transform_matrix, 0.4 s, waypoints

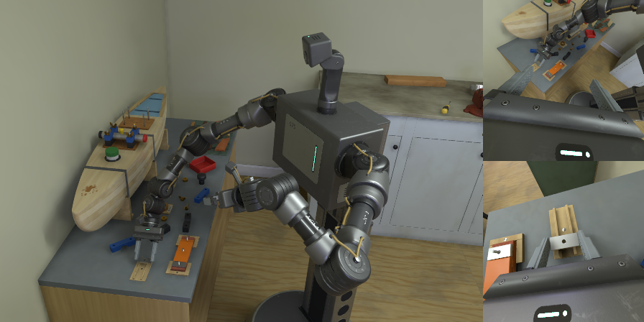R 637 -247 28, 41 62 -67, 83 -56 -1, 53. L 457 85 488, 0 -82 -57, -100 1 -3, 110. Base. Camera 938 1053 1273, -41 -75 -52, -89 46 4
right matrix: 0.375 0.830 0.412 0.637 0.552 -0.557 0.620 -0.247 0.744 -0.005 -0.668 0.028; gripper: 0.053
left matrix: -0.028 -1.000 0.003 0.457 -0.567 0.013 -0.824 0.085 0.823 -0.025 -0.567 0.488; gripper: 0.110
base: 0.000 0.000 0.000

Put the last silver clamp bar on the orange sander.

right matrix: 0.375 0.830 0.413 0.603 0.552 -0.558 0.619 -0.259 0.744 -0.004 -0.668 0.070; gripper: 0.042
left matrix: -0.028 -1.000 0.004 0.457 -0.567 0.013 -0.824 0.085 0.823 -0.025 -0.567 0.488
